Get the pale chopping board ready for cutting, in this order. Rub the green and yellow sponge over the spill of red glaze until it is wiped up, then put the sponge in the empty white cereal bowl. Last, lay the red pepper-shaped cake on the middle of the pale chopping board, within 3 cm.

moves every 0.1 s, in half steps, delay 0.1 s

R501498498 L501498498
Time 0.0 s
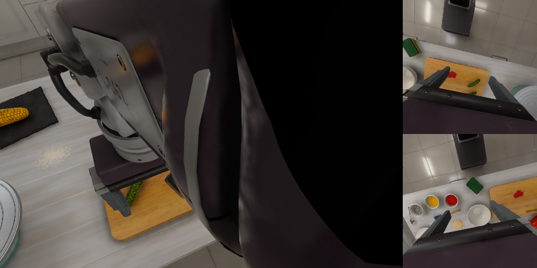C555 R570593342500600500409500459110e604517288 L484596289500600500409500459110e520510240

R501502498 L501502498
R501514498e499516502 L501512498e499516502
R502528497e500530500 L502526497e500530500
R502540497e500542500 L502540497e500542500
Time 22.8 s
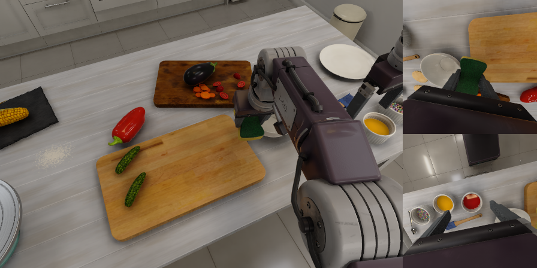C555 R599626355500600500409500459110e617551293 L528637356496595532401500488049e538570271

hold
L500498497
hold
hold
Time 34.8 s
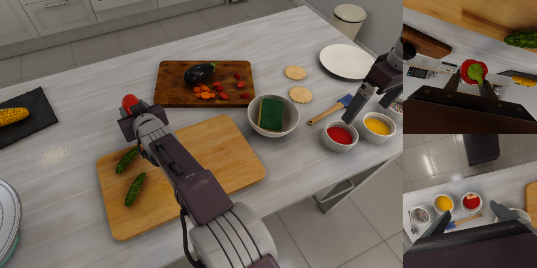C555 R599626355500600500409500459110e617550293 L446641373454544577414500449046e508590268

L502494497502500501509
hold
hold
hold
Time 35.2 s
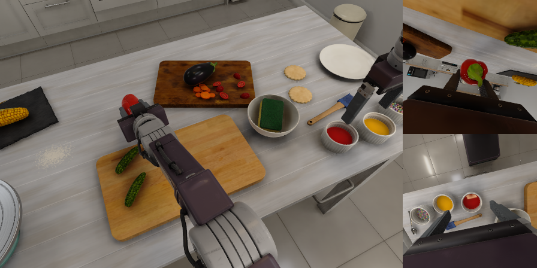C555 R599626354500600500409500459110e617550293 L446641373454544577414500449047e508590268

hold
L515496481
L533494463500502500500
L554490438
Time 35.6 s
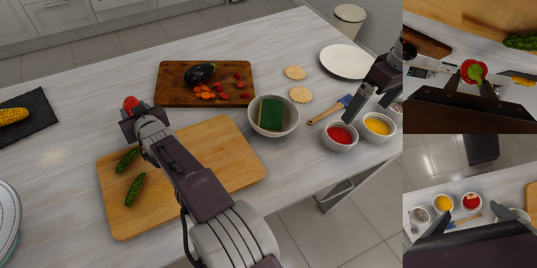C555 R599626355500600500409500459110e617550293 L448641371454544577414500449047e509588268

L571488423498504499500
L578490414
L579490412498504499500
L577492413496506499500
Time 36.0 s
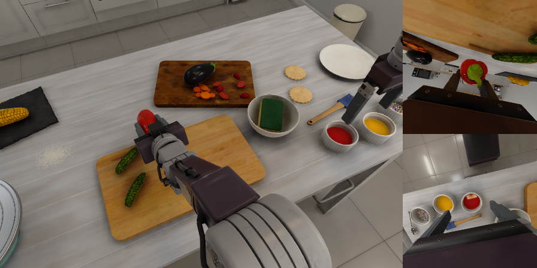C555 R599626354500600500409500459110e617550293 L462640356456545578413500451046e514568262

L577494415
L571502423498504499500
L561512433498504499500
L542530454498504499500
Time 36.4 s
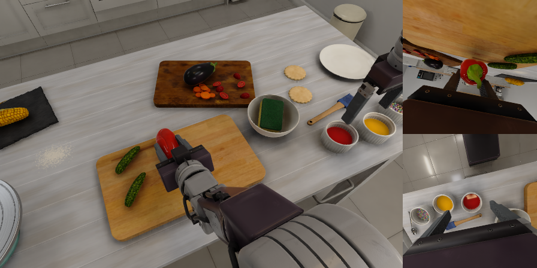C555 R599626354500600500409500459110e617551293 L477639339459546579411500454046e520555255

L525544474
L511546488500502500500
L505536494
L502520497
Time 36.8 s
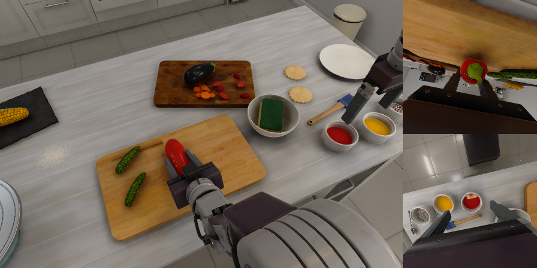C555 R599626355500600500409500459110e616551293 L481648335460547579411500455046e520557257

hold
hold
hold
L500504497498500499537
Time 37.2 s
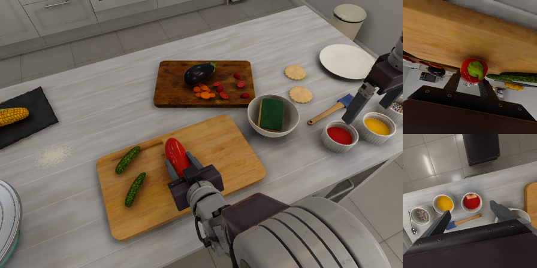C555 R599626354500600500409500459110e617551293 L481649334460546579411500455047e519559258

hold
hold
hold
hold
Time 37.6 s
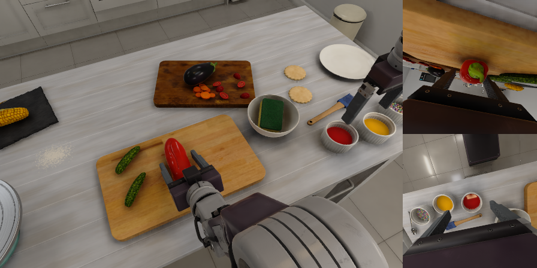C555 R599626354500600500409500459110e616551294 L481650334460547579411500455084e519559258

L501498498
L501496498
L504484495
L504468491
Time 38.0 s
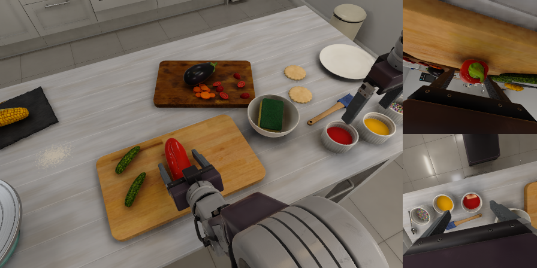C555 R599626354500600500409500459110e617551293 L481650334460547579411500455084e519559258

L507448485
L509432482
L510422477
L512418474
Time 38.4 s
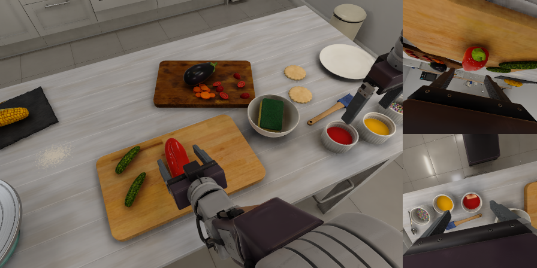C555 R599626354500600500409500459110e617551293 L483638331460547579411500455084e522551252

L515418471
L515424471
L511440476
L509458482
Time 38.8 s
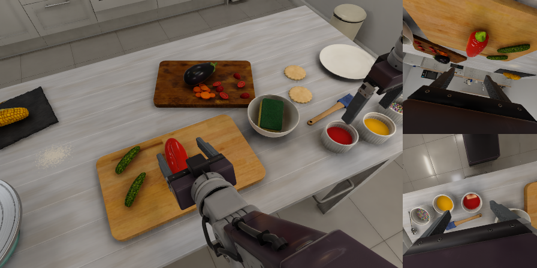C555 R599626354500600500409500459110e616551294 L485624326460547579411500455084e529540239

L504478491
hold
hold
hold
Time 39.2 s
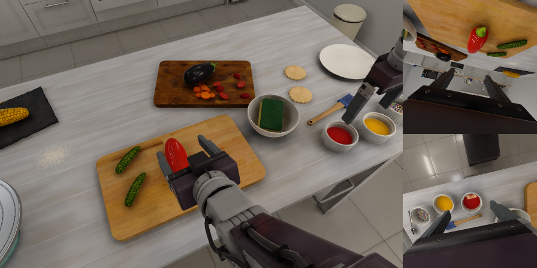C555 R599626354500600500409500459110e616551294 L486619324460547579411500455084e531537234

hold
hold
hold
hold
